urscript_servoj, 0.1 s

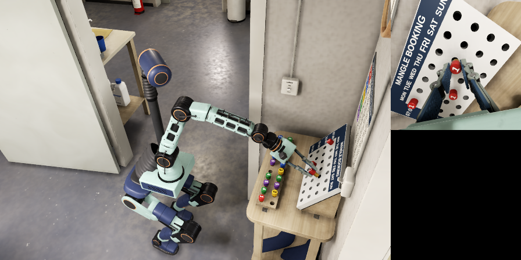R joints -6 17 -2 91 -8 18 55, 739 30 931, 82 0 -58, -41 -71 -58, 24. Torso joints 53. Base. Camera 748 -1003 2115, -34 65 -68, 92 38 -10
servoj([-0.0961, 0.2899, -0.0410, 1.5802, -0.1320, 0.3177, 0.9520])
rq_move(211)
set_torso([0.053])
set_base([0.000, 0.000, 0.0000])

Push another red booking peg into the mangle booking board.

servoj([-0.0964, 0.3283, -0.0428, 1.5531, -0.1309, 0.3031, 0.9528])
rq_move(255)
set_base([0.000, 0.000, -0.0001])
